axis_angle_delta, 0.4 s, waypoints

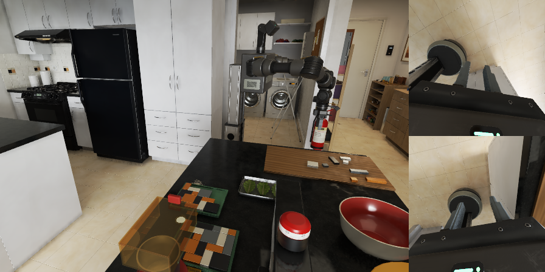R 518 -212 1012, 0 0 -100, 18 -98 0, 56. L 521 208 1011, 0 0 -100, 88 -48 0, 30. Base. Camera 442 -1808 1496, -40 84 -36, 90 43 0

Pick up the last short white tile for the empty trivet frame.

right position: 0.0 0.0 0.1; rotation: -0.97 -0.14 0.20 0.6
left position: -0.1 0.0 0.1; rotation: -0.22 -0.73 -0.65 0.5
base: 8.6 -0.7 -9.3
